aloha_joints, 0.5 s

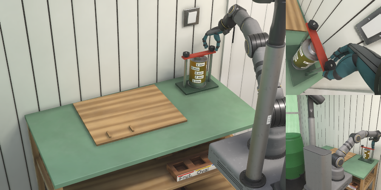R joints 14 44 -10 52 38 63 -60, 635 -106 197, 0 -1 -100, 87 49 -1, 41, tips 13 13 105, 17 66 106, 3 67 106. Torso joints 574. Base. Camera -918 964 1096, 77 -36 -53, -42 -91 -1
[0.243, 0.765, -0.173, 0.908, 0.661, 1.099, -1.049, 0.51, 0.013, 0.013, 0.105, 0.017, 0.066, 0.106, 0.003, 0.067, 0.106, 0.574, 0.000, 0.000, 0.000]

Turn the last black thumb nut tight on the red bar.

[0.328, 0.956, -0.098, 0.579, 0.677, 1.353, -1.209, 0.51, 0.013, 0.013, 0.105, 0.017, 0.066, 0.106, 0.003, 0.067, 0.106, 0.574, 0.000, 0.000, 0.000]
